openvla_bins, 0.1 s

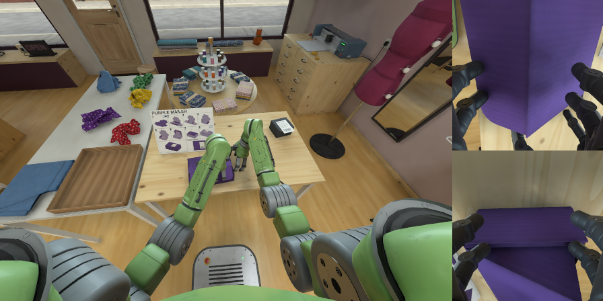R 49 62 832, -28 63 73, 20 78 -60, 89, tips 18 -53 147, 18 52 147, -18 55 146, -18 -52 146. L -41 88 747, -5 39 92, -20 -90 38, 90, tips 18 53 147, 18 -53 147, -18 -53 147, -18 53 147. Base. Camera 782, 0 -61 -79

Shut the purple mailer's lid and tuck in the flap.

128 128 128 128 128 128 182 128 128 128 128 128 128 128 128 128 128 128 128 127 126 132 126 128 128 182 128 128 128 128 128 128 128 128 128 128 128 128 128 128 128
